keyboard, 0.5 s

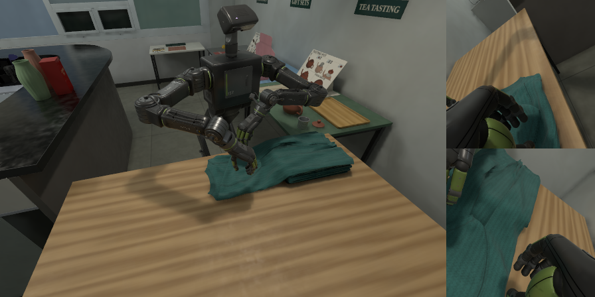R 61 559 572, -5 100 0, 99 5 8, 26, tips 15 26 125, 21 67 126, 4 67 125, -12 67 122, -28 70 109. L 92 573 782, 1 100 0, 88 0 47, 27, tips 15 -25 124, 21 -67 126, 4 -67 125, -13 -68 122, -28 -69 110. Base. Camera 1488, -2 63 78, 100 3 0

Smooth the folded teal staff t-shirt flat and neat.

R> d52 f43 w21 q2 l2 x16 thumb 1 7 -2 index -1 -4 -1 middle 0 -2 -1 L> d7 f43 s3 e5 x6 thumb 0 -2 0 index -1 0 0 middle 0 1 -1
